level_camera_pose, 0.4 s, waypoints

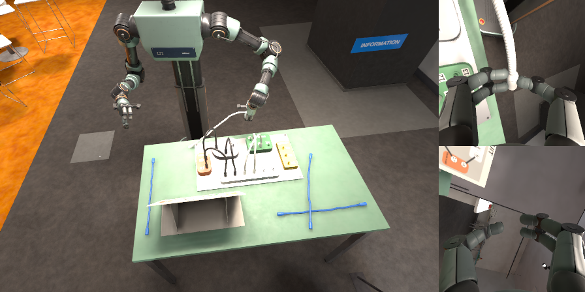R -449 767 754, 39 1 -92, 37 -92 15, 23, tips 0 -20 129, 12 19 131, -12 20 131. L 124 999 1035, -15 87 47, 6 -47 88, 11, tips 0 15 129, 12 -13 130, -12 -12 131. Base. Camera 1188, -3 78 62, 100 4 0
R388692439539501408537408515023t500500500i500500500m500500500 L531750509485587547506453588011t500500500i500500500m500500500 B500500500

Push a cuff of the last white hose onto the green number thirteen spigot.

L534758496449580533526478594000t500490494i500507497m500511494
